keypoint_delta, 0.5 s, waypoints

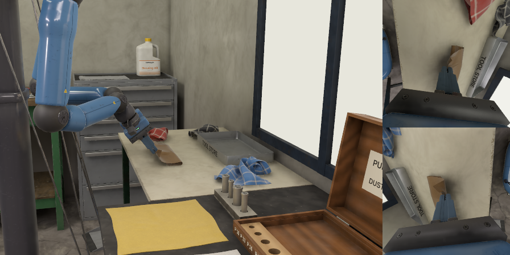R -136 434 1505, 56 81 17, -78 59 -20, 2. L -176 435 1656, 56 81 17, 79 -59 20, 2. Base. Camera 1289, 0 23 97, 100 -1 0

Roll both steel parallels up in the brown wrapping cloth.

R487517496514488504508495502 L489515496505495504513492506
